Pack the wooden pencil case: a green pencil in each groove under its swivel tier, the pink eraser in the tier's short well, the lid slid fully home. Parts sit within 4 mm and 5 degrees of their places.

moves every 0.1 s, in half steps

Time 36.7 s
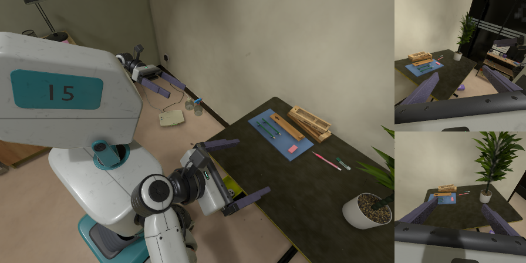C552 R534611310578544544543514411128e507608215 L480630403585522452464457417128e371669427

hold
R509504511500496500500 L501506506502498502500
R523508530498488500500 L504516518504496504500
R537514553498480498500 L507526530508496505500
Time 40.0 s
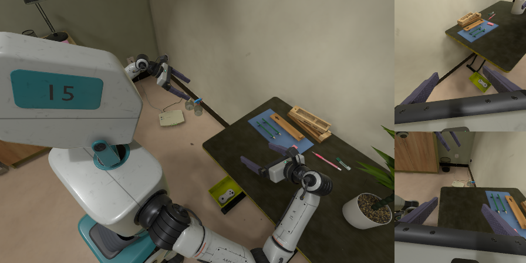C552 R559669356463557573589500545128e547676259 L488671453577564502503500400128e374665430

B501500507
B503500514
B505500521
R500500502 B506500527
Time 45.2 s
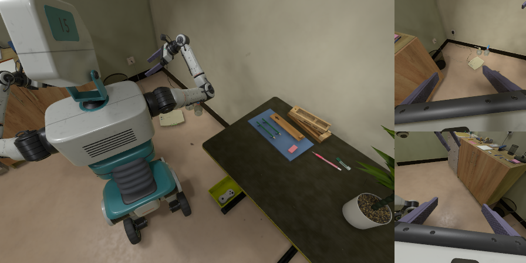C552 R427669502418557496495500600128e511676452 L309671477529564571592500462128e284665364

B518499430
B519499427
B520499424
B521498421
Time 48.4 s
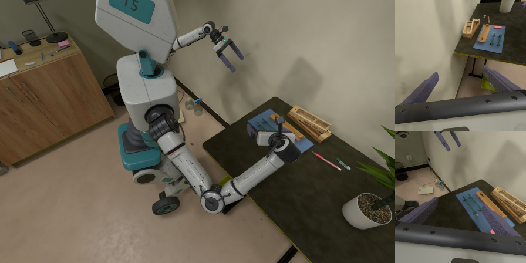C552 R573669388504557582600500495128e514676310 L561671508567564463452500412128e453665545

B504500485
R500500502 L498500502 B502500490
hold
B501500498
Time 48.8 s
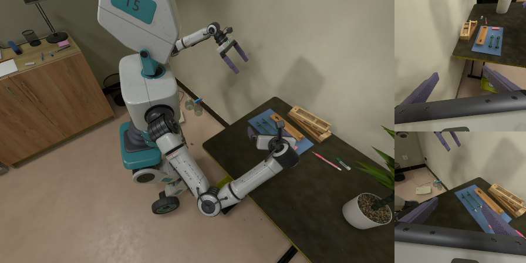C552 R573669384508557582600500490128e511676308 L566671504566564461448500414128e458665545

B501500498
B501500497
B501500496
B502500494
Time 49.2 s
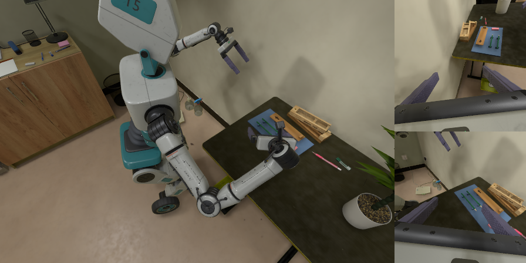C552 R574669383508557582599500490128e511676308 L567671503565564460448500415128e459665545

B502500492
B502500491
B503500489
B503500488
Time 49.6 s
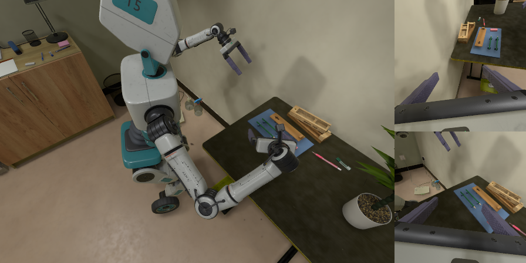C552 R574669379511557581599500487128e509676306 L570671500564564458445500416128e464665545

B503500487
B503500487
B504500486
B504500485
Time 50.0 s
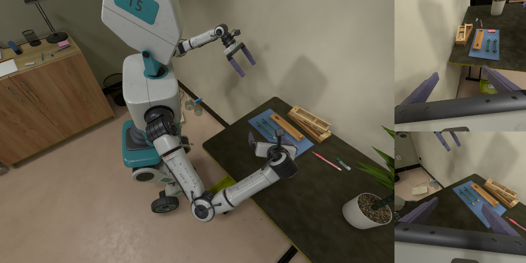C552 R573669374514557581599500483128e506676304 L575671495562564456442500419128e470665544

B504500484
B505499483
B505499482
B505500482
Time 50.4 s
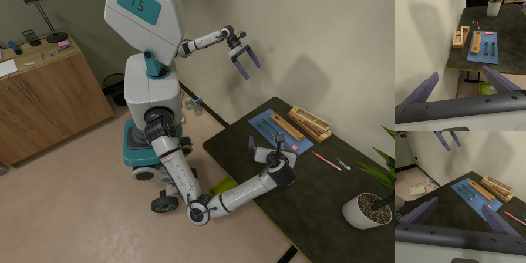C552 R573670368518557580597500478128e502676301 L581671488560564452438500422128e479665543

B504500483
B504500483
B504500483
B505500483
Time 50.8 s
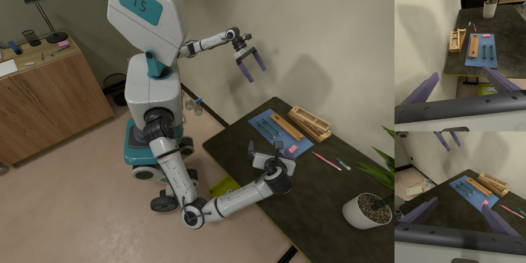C552 R572669361522557579596500473128e498676298 L586671481557564449434500425128e488665541

L500500500 B505500483
B504500483
B504500484
B504500485
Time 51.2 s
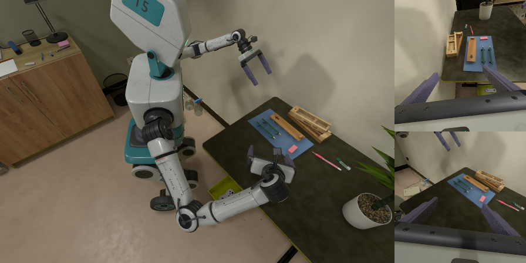C552 R571669355526557578595500468128e493676296 L591671474555564446430500429128e496665539

B504500486
B503500487
B503500488
B503500489
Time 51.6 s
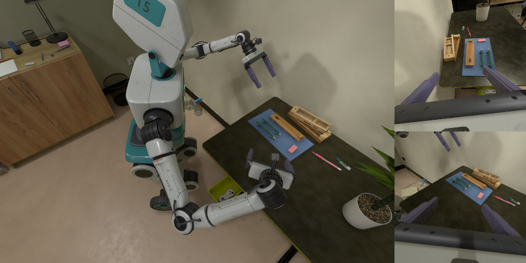C552 R570669350530557577593500464128e490676294 L595671468553564444427500431128e502665537

B503500491
B502500492
B502500493
B501500494
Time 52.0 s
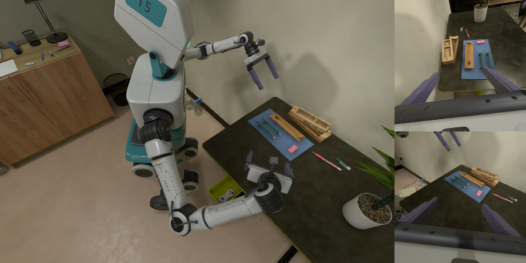C552 R569669347531557576592500462128e488676293 L597671464551564443426500433128e506665535

B501500496
hold
hold
hold
hold
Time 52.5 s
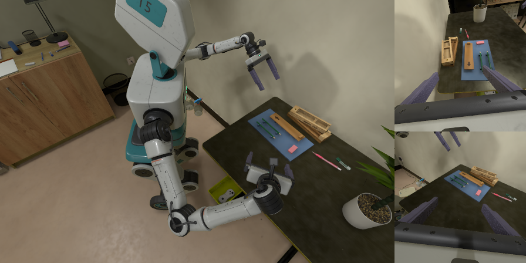C552 R569669346532557576592500461128e487676293 L598671463551564443425500434128e507665535

hold
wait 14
B500500494
B500500480
R500500498 L500500498 B500500462
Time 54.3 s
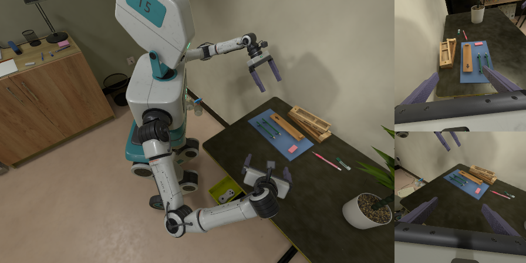C552 R566669341535557574590500457128e484676292 L600671457548564441422500437128e510665534

B500500448
R498500498 L500500496 B500500442
R498500498 B500500446
B500500458
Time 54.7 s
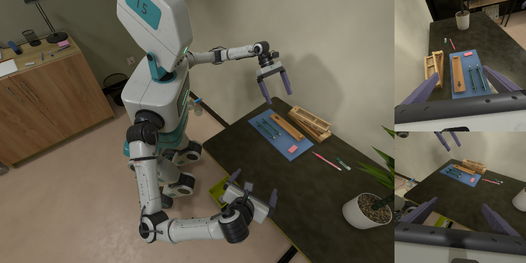C552 R552669323547557568582500443128e463676288 L604671431538564434413500450128e529665522

B500500475
R502500504 L500500504
hold
hold
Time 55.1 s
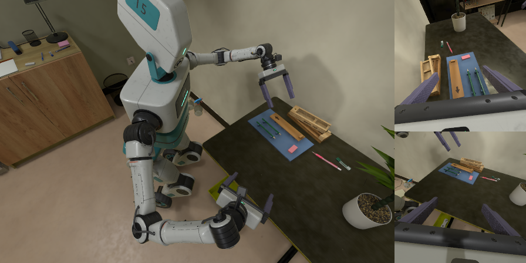C552 R550669321548557566581500441128e457676287 L604671428536564433412500453128e533665518

L500500500
hold
hold
L520510500500498500475
L542520502500496500500
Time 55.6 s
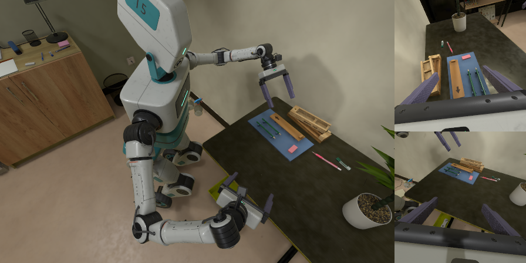C552 R549669321548557566581500441128e458676287 L606672428537564433412500452128e533665518

L562530503500494500500
L575534504500492500500
L583536505500492500500
L583538507500492498500
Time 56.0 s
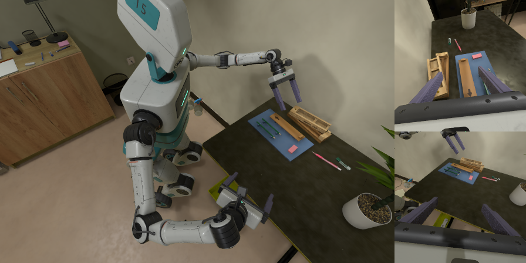C552 R550669320548557566581500441128e458676287 L619678428539564434414499449103e538666511

L583538507500490498500
L583540507502490498500
L585538505502490498500
L581538505500490500500
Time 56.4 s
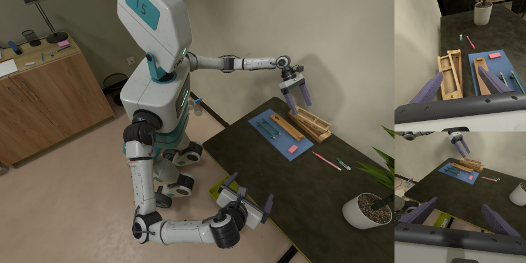C552 R550669320548557566581500441128e458676287 L639687430543565437418500443103e543665500

L569530504500492500500
L552522504500494498500
L530512501
hold
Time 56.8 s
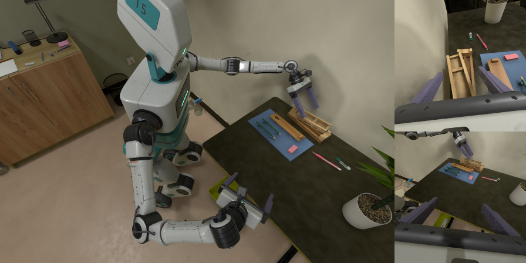C552 R550670320548557566581500441128e458676287 L650692430545564438420499441103e548661490

hold
hold
L502512498502498500500
L503524494
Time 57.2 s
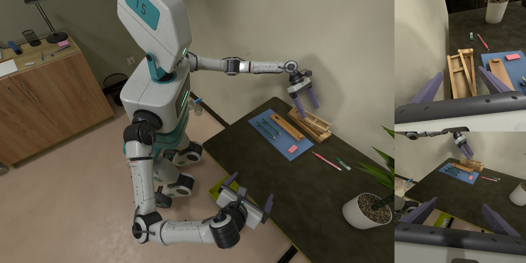C552 R550669320548557566581500441128e458676287 L651693430546564439420500440103e548662490

L505538492
L503546492
L501546494
L500540498500500500487
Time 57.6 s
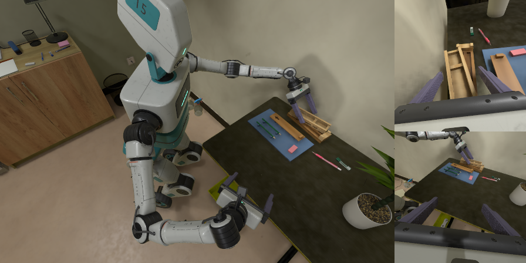C552 R550670320548557566581500441128e458676287 L652702429546565439420500440103e547664487

L496530498500504500500
L494516497500508500476
L492506495500508500500
L492500495500510500480
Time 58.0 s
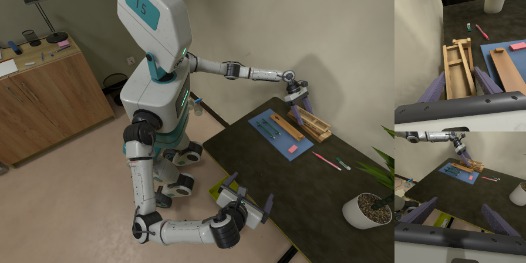C552 R550669320548557566581500441128e458676287 L650707428544565437418500443079e547665486

L492500497500510500500
L494500497500508500500
L494500495500506500500
L496498496500506500500
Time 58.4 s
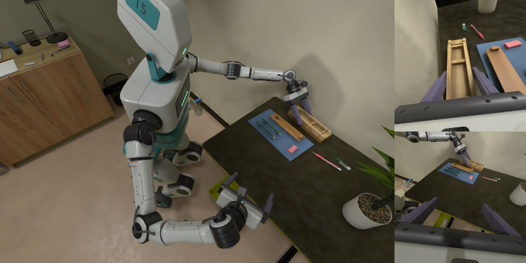C552 R550670320548557566581500441128e458676287 L649707427540564435414500449070e548664484

L498500498
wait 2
L500500500500500500460
L500500500500500500460
L500500500500500500460
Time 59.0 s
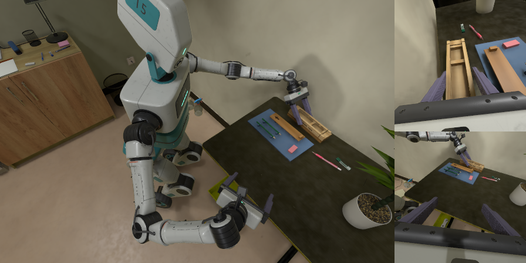C552 R550669320548557566581500441128e458676287 L648707427538565434413500450070e548664484

hold
hold
L498500500500500500490
L500500500500500500490
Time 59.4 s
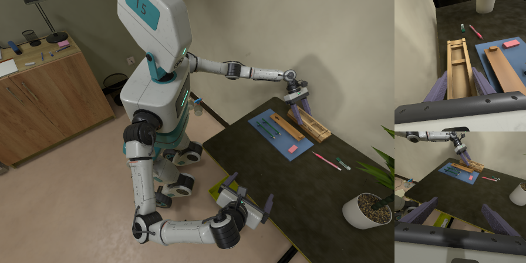C552 R550670320548557566581500441128e458676287 L648707427539565434414500450063e548664484

L500500500500500500490
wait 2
L500490500
L498478498
L496454496
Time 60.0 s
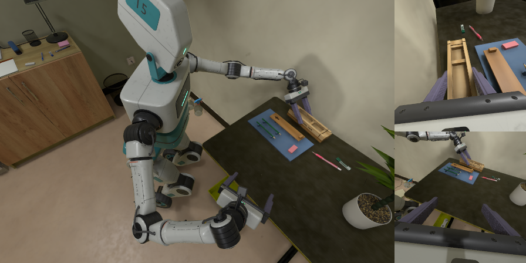C552 R550670320548557566581500441128e458676287 L648704427538565435414500450063e548663485

L491436493
L485428487
L474434478
L459454461498502500500
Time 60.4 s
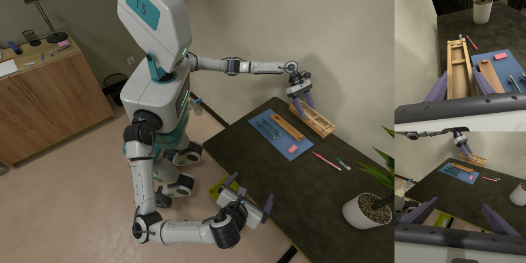C552 R550670320548557566581500441128e458676287 L644690423539565435414501449063e548661490

L441476445e486530519
L428492434498502500500
L424496426498504498500
L421498422
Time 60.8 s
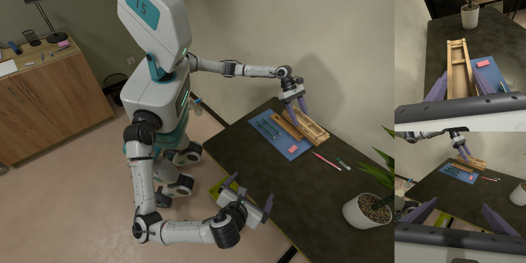C552 R550669320548557566581500441128e458676287 L628689408538565434413501451063e544668494

L419500423498504500500
L419500423498504500500
L419500423498504500500
L419500425498504502500
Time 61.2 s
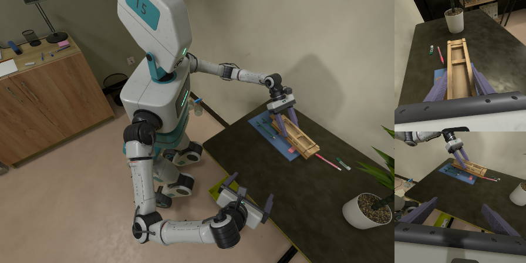C552 R550670320548557566581500441128e458676287 L611689391537564433412501452063e543672493

L419500425
L421500424500504500500
L421500424498506500500
L421502424
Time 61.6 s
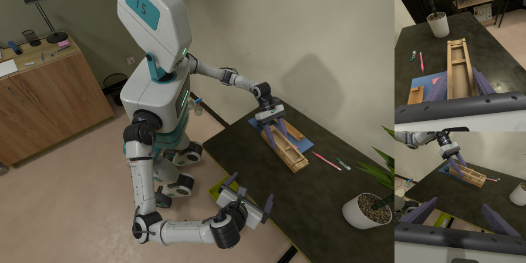C552 R550670320548557566581500441128e458676287 L594690375535565432411500454063e543675486

L419502425498504500500
L419500425
L422502426500504500500
L428506430
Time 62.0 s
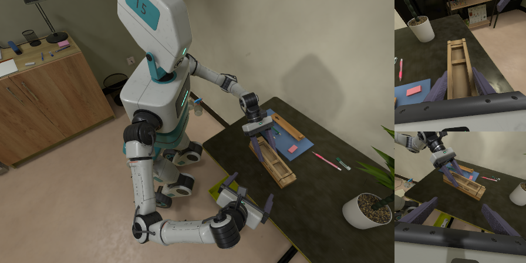C552 R550670320548557566581500441128e458676287 L577691359533565432410500456063e543678474

L437512439
L456526460498502500500
L476540480
L491544493
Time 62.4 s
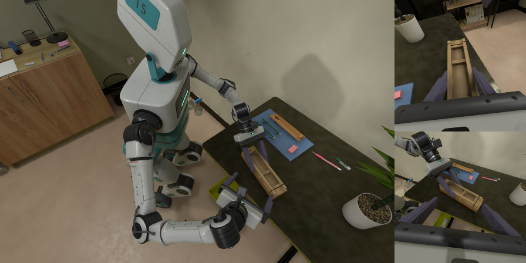C552 R550670320548557566581500441128e458676287 L568698351533564431410500457063e540682467

L498534498
L500520500
hold
hold
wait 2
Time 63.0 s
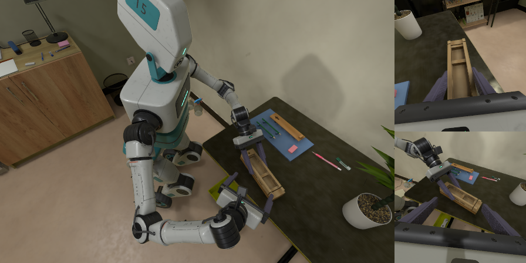C552 R550670320548557566581500441128e458676287 L568702351533565431410500457063e539684467

L500496502500500498500
hold
hold
L500498500
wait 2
L500506500
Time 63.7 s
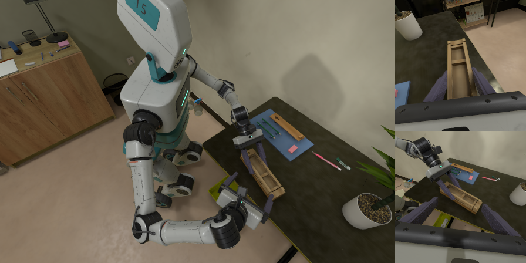C552 R550670320548557566581500441128e458676287 L568701351533564431410500457063e539684467

L500514500
L500520500
L498520498
L498516500
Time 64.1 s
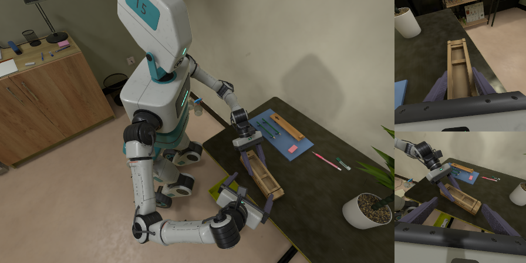C552 R550670320548557566581500441128e458676287 L568705350533564431410500457063e538686468

L500510500500500500515
L500504500
hold
hold
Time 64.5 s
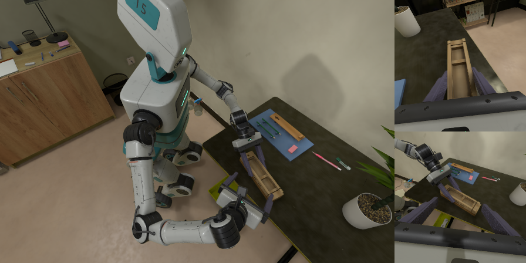C552 R550669320548557566581500441128e458676287 L569707350533564431410500457063e537686468

hold
hold
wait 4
L500502500
hold
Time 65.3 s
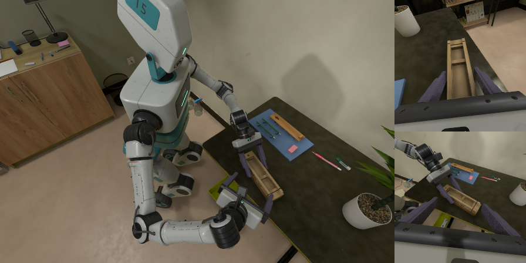C552 R550670320548557566581500441128e458676287 L568707350533564431410500457078e537686468

hold
hold
R518514502500504500460 L500486500
R539528505500508500460 L500470500
R555542507500510500460 L500456498
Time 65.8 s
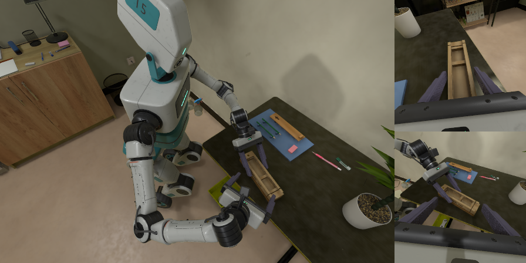C552 R554673321550557565579500439128e459677288 L568704350533564431410500457078e538685468

R567548506500514500500 L498452494500500500460
R575552506500516500500 L490458479498502500460
R575554508498516500460 L483470459498506498460
R573556508498516500460 L475488442498508498460
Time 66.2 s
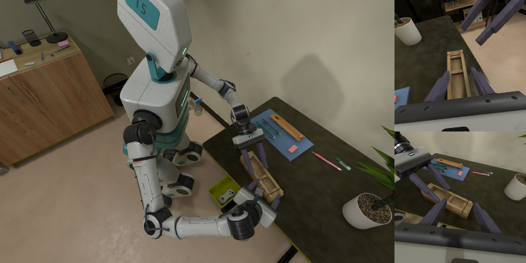C552 R569684323556558559572501431069e466681292 L566695346532564430409500459051e540681462

R571552506500516498460 L470498430496510498471
R561544505500514498460e530522526 L472502434496508498500
R547534504500510500472 L478502450498506498500
R524518502500506500500 L488500473
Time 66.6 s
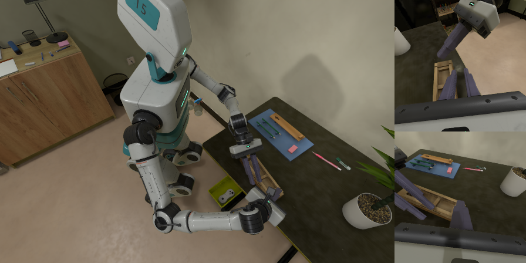C552 R582694324561558554566500425000e472685297 L560695332528562427407500464022e538680452

hold
R500500500
L500500500
hold
hold
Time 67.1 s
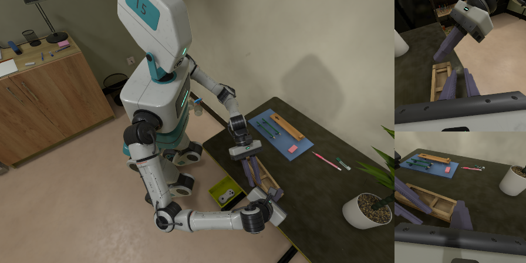C552 R583694324562558553565500424000e473685298 L560695331528562427407501464022e538680451

R500508500 L500510500
R500516500 L502522500
R500522500 L506532501
R500522500 L512534503
